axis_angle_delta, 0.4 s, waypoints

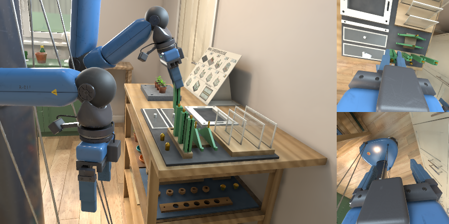R 225 -235 45, 0 0 -100, 0 -100 0, 94. L 377 190 194, 38 11 -92, 30 -95 1, 19. Base. Camera 374 -694 393, -2 94 -33, 100 5 8

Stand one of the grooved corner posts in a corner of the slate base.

right position: 0.0 0.0 0.0
left position: 0.3 15.6 2.2; rotation: 0.34 -0.94 0.02 4.6; gripper: 0.0
base: 0.0 0.0 0.0
